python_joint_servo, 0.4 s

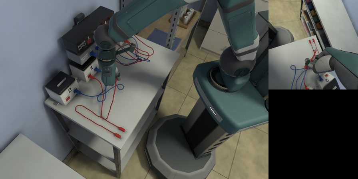R joints 16 23 108 46 -83, 490 -155 214, -19 -57 -80, 34 73 -60, 0, tips 44 54 113, 20 47 121, 6 40 64. Torso joints 714. Base. Camera 575 335 841, -20 -53 -82, -96 29 5
arm.servo_j([0.277, 0.409, 1.877, 0.797, -1.451])
arm.gripper.move(0.000)
arm.move_thumb(0.044, 0.054, 0.113)
arm.move_index(0.020, 0.047, 0.121)
arm.move_middle(0.006, 0.040, 0.064)
torso.move(0.714)
base.move(0.000, 0.000, 0.000)

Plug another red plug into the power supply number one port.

arm.servo_j([0.368, 0.342, 1.882, 0.842, -2.164])
arm.move_thumb(0.029, 0.058, 0.114)
arm.move_index(0.020, 0.043, 0.119)
